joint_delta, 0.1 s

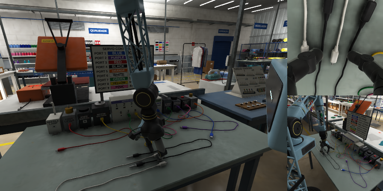R joints -13 59 -10 128 -15 -2 45, 488 -13 25, -6 -14 -99, 93 -38 0, 43, tips 0 -34 176, 30 125 157, 0 32 178, -30 125 157. Torso joints 715. Camera 196 412 451, 61 -73 -30, -77 -64 -1

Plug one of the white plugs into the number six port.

R499501499500500499500491t500505500i500500500m500495500r500500500
